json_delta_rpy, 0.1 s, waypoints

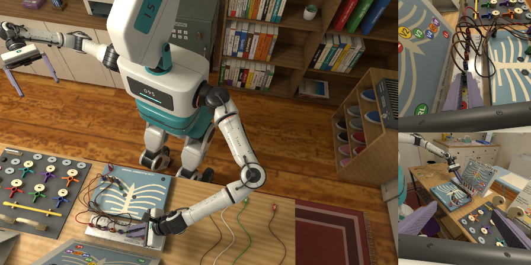R 308 -432 353, 42 79 -44, 88 -47 0, 128. L 573 143 72, 35 -66 -67, -88 -47 0, 11. Base. Camera 639 459 1145, -48 -24 -84, -47 88 2

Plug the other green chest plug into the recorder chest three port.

{"right": {"position": {"x": 1.5, "y": 0.7, "z": -0.3}, "rotation": {"roll": 0.0, "pitch": 0.1, "yaw": 0.0}}, "left": {"position": {"x": -0.4, "y": 0.7, "z": -11.3}, "rotation": {"roll": 0.8, "pitch": 0.6, "yaw": 0.0}, "grip": 0.00}, "base": {"forward": -0.2, "left": 0.0, "turn_left": 0.0}}
